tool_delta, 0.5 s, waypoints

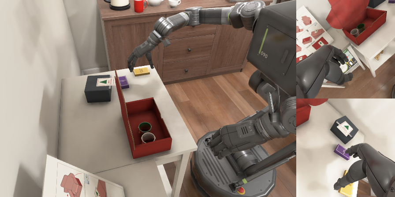R -32 577 852, -4 100 -1, -96 -4 -27, 96, tips 15 -9 124, 21 102 125, 4 102 125, -13 103 121, -28 101 104. L 237 528 357, 0 98 17, 100 0 1, 34, tips 15 -22 125, 21 -72 126, 4 -72 126, -12 -72 122, -27 -74 109. Base. Camera 1444, 0 68 73, 100 0 0

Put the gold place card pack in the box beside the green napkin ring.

R428483507505500501501t500498499i500503499m500503500r500503500l500502499 L501500500500500500501t500500500i500500500r500500500l500500500 B500500500
